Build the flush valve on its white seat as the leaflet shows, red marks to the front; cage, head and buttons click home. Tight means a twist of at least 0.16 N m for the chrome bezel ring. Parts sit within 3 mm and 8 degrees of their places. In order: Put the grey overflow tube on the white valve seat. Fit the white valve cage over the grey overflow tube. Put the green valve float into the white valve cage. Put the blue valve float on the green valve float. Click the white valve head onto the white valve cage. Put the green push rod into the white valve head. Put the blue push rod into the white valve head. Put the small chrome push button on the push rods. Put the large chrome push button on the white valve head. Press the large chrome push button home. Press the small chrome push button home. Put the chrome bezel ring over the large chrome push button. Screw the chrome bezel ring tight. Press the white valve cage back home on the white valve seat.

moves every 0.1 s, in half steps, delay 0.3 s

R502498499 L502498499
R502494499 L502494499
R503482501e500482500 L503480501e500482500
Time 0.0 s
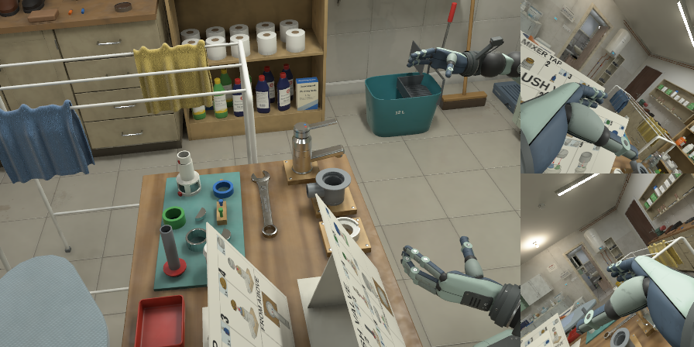C539 R598650537435494424426480565081t513490603i518589604m503590605r489590602e706697553 L562656389478496597598502522081t513510603i518411604m503411605r489410602e657667311

R503464501e500466500 L503464501e500464500
R504450499e498452501 L504450499e500452500
R503446498e498450504 L503448498e500454500
R502450499e498452504 L502450499e498454501
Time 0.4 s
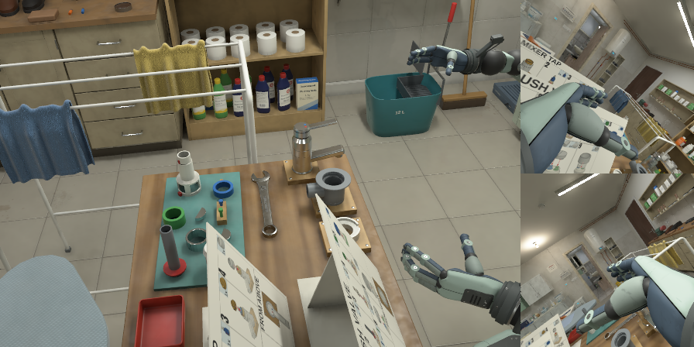C539 R598649537435494424426481565081t513490603i518589604m503590605r489590602e706696553 L561654389478496597598502522081t513510603i518411604m503411605r489410602e657666312

R502456499e498458501 L502456499e498458501
R503458501e500460500 L503460501e500458500
R503460501e502460499 L503458501e500458500
R503472501e504466495 L503472501e500462500
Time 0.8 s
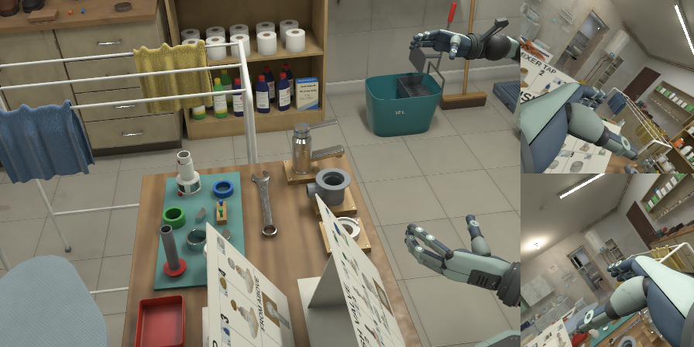C539 R598637537435494424426481565081t513490603i518589604m503590605r489590602e705686554 L562643389478496597598502522081t513510603i518411604m503411605r489410602e657656311

hold
L502498499
R502500499
hold
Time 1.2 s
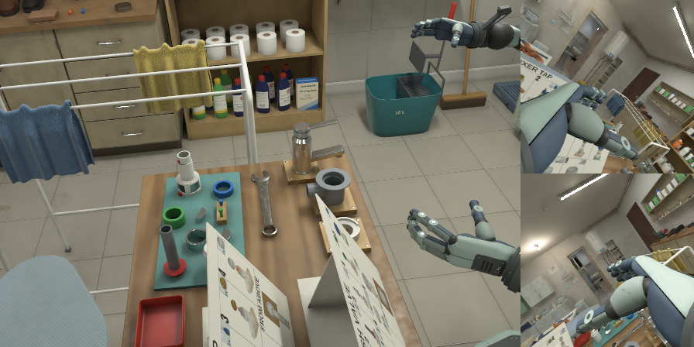C539 R598630537435494424426481565081t513490603i518589604m503590605r489590602e706678553 L562636389478496597598502522081t513510603i518411604m503411605r489410602e657648311

hold
B500499501
B500496505
B499491512
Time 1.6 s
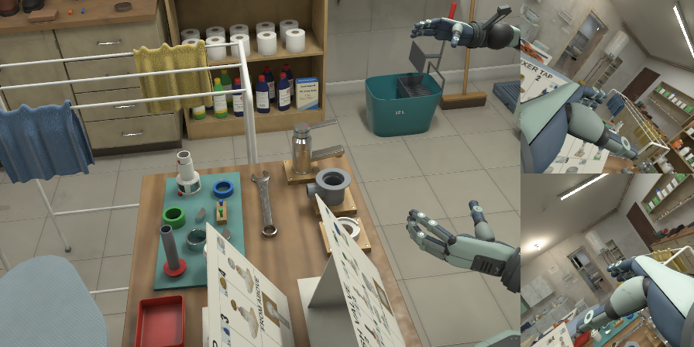C539 R598631537435494424426481565081t513490603i518589604m503590605r489590602e706678553 L561636389478496597598502522081t513510603i518411604m503411605r489410602e657647311

B499486520
B499480528
B499474535
B499467543
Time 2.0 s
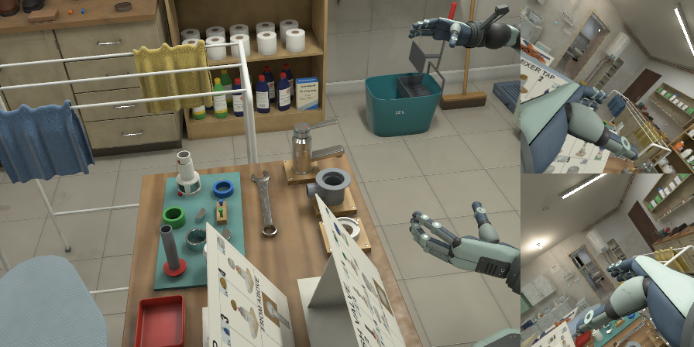C539 R596630536437494423425480563081t513490603i518589604m503590605r489590602e704678555 L563636388476496597597502524081t513510603i518411604m503411605r489410602e659647313

B499463550
B499458556
B499454562
B500450567
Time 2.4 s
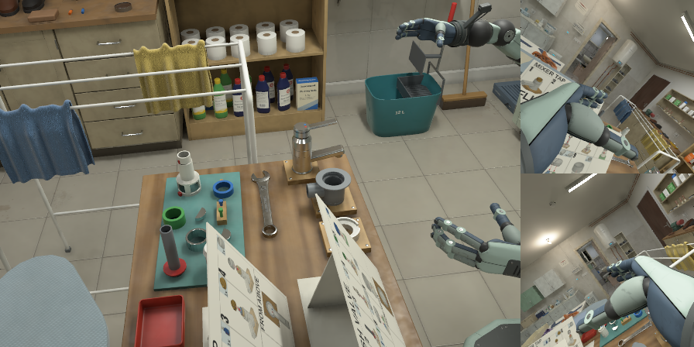C539 R587630536446494416418480554081t513490603i518589604m503590605r489590602e694678565 L571636386465496594594502535081t513510603i518411604m503411605r489410602e672647320

B500447573
B500444576
B500441580
B500438582
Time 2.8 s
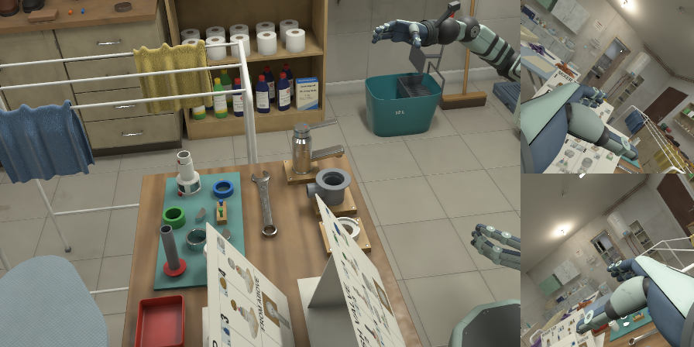C539 R573630534462494408410480539081t513490603i518589604m503590605r489590602e673677582 L584636383449496586586502551081t513510603i518411604m503411605r489410602e695647336

B500436586
B500435587
B501436587
B501435588
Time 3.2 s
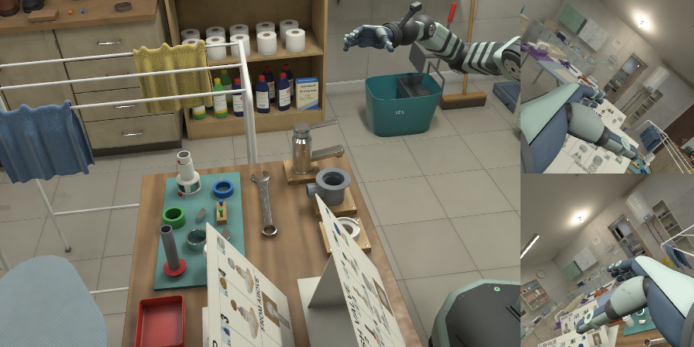C539 R555630528484494401403480517081t513490603i518589604m503590605r489590602e643677597 L601636383430496572572502570081t513510603i518411604m503411605r489410602e719647363

B501436587
B500436586
B500439583
B500441581
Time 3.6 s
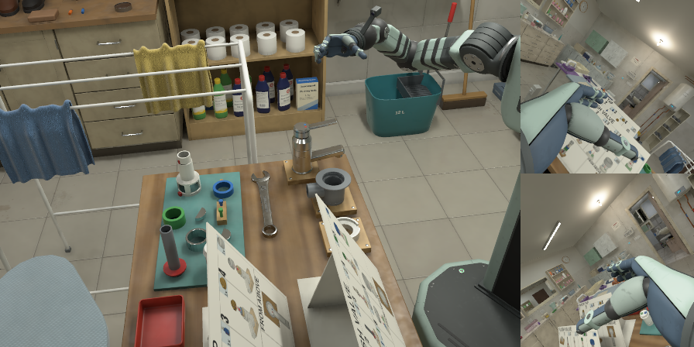C539 R538630517510494401402481492081t513490603i518589604m503590605r489590602e606677605 L618636388415496552552502586081t513510603i518411604m503411605r489410602e738647398

B500443577
B500446573
B500450568
B499453563
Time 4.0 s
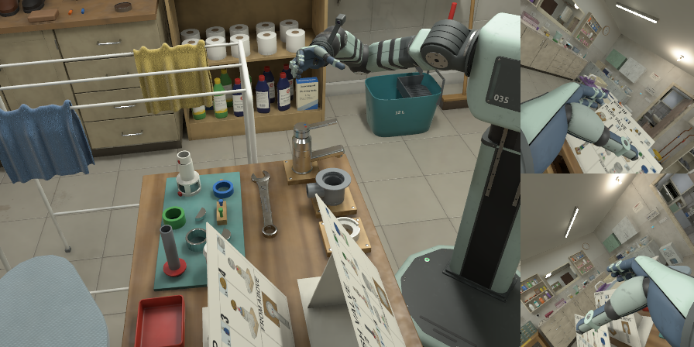C539 R525630503533494406407481469081t513490603i518589604m503590605r489590602e569677604 L634636397405496530530502595081t513510603i518411604m503411605r489410602e748647435

B499458556
B499463550
B499468543
B499473537
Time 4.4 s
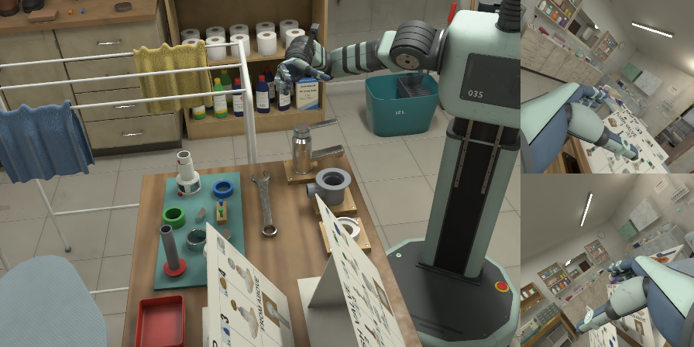C539 R516631489550494414415481451081t513490603i518589604m503590605r489590602e540677597 L644636406401496511511502599081t513510603i518411604m503411605r489410602e749647467

B499479529
B499484521
B499490513
hold
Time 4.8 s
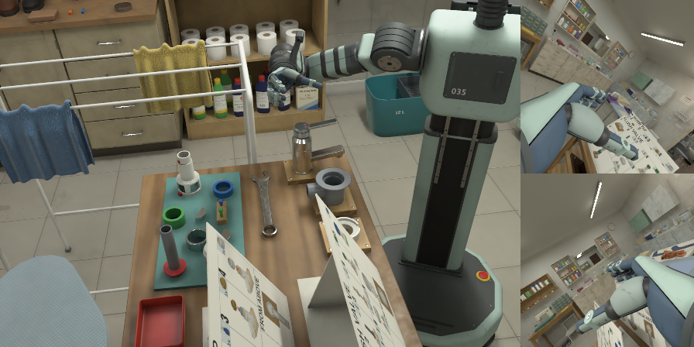C539 R513631479561494421421481441081t513490603i518589604m503590605r489590602e522677589 L649636413400496499499502600081t513510603i518411604m503411605r489410602e746647487

hold
hold
hold
hold
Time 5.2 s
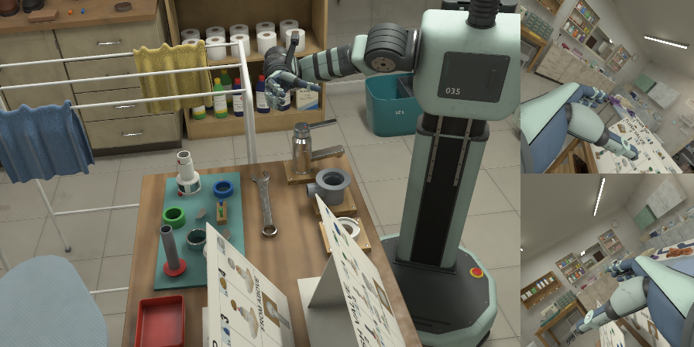C539 R512631477563494423423481439081t513490603i518589604m503590605r489590602e516677586 L650636415400496496496502600081t513510603i518411604m503411605r489410602e745647494

hold
hold
Li501500500r500507501
Lm501500500r500532497
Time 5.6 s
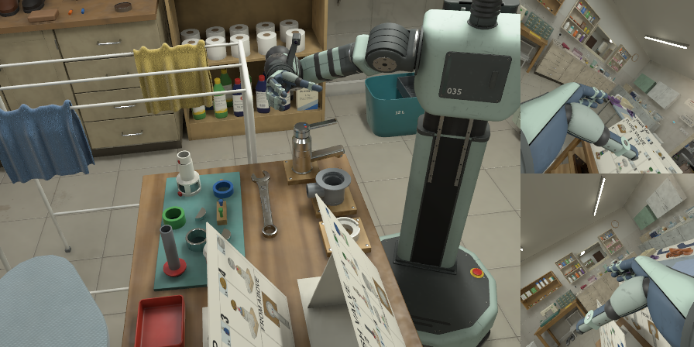C539 R513630477563494423423481439081t513490603i518589604m503590605r489590602e516677586 L651636415400496496496502600081t513510603i518411604m503411605r489410602e745647494

Li502500500m502500500r501553476
Lr502546460
Lr501522459
hold
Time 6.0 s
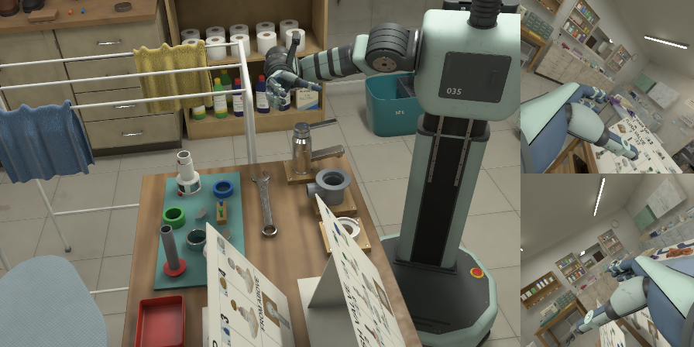C539 R513630477563494423423481439081t513490603i518589604m503590605r489590602e516677586 L651636415400496496496502600081t513510603i519411604m504411605r490432602e745647494

Lr501499491
Lr500500497
Lr500500499
Ri501500500r500493501 Lr500500499
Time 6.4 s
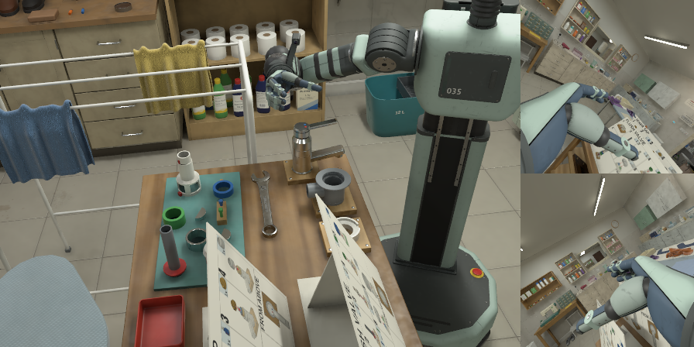C539 R513630477563494423423481439081t513490603i518589604m503590605r489590602e516677586 L651636415400496496496502600081t513511603i520411604m505411605r491466557e745647494

Rm501500500r500468497
Ri502500500m502500500r501447475
Rr502456458
Rr501478462
hold
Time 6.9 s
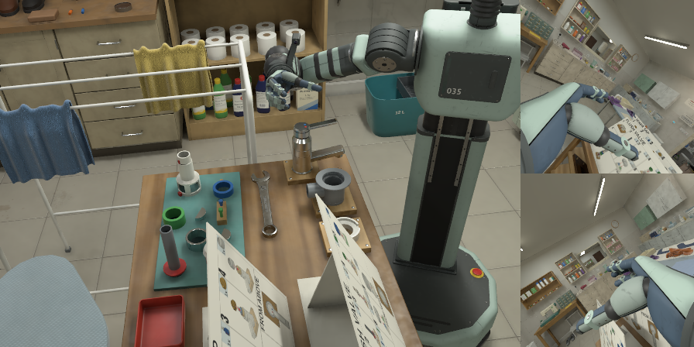C539 R513630477563494423423481439081t513490603i519589604m504590605r490567602e516677586 L651636415400496496496502600081t513511603i520411604m505411605r492466556e745647494

Rr501499494
Rr501500495
R497502502501502502500t500503501i500494501m500497500 L496502505t500497501i500503501m500503500
R488506501504504502500t500507501i500490501m500493500 L490508510500502500500t500495502i500505502
